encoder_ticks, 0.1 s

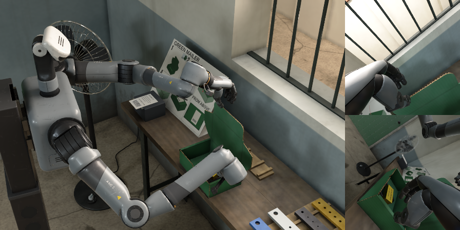R joints 26 46 -4 89 99 -84 -90, 600 -258 114, 38 30 -88, -21 95 24, 32, tips 17 23 123, 26 71 125, 6 71 124, -15 72 121. L joints 83 11 -55 72 28 -95 75, 678 -105 317, 20 3 -98, -96 -19 -20, 25, tips 17 -26 124, 25 -68 125, 6 -68 124, -14 -68 121. Torso joints 680. Base. Camera -28 -1464 1414, 27 75 -61, 94 -35 -1
2341,2567,2000,3065,3171,1088,1019,32,17,23,123,26,71,125,6,71,124,-15,72,121,2996,2175,1428,2871,2364,965,2899,25,17,-26,124,25,-68,125,6,-68,124,-14,-68,121,680,0,0,2048

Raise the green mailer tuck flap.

2337,2554,1988,3040,3161,1099,990,28,17,25,123,26,69,125,6,70,124,-14,67,121,2994,2190,1393,2883,2382,983,2924,21,17,-29,123,25,-65,124,6,-67,124,-14,-64,121,680,0,0,2048
